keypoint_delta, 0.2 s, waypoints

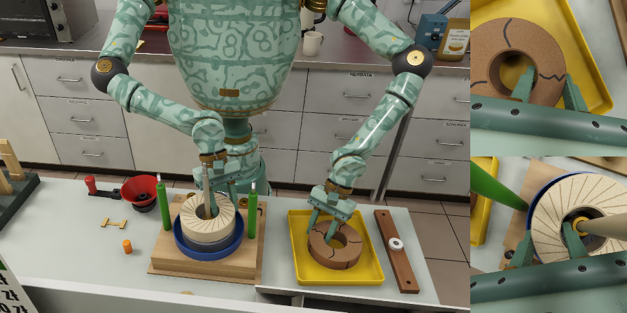R -27 671 639, 19 89 -41, -90 -1 -44, 43. L 222 763 634, -29 89 -35, -77 0 64, 42. Base. Camera 790, 0 62 79, 100 0 0

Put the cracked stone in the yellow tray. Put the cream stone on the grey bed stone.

R500497500490500494506498502 L500502501509500490493498503 B500500500
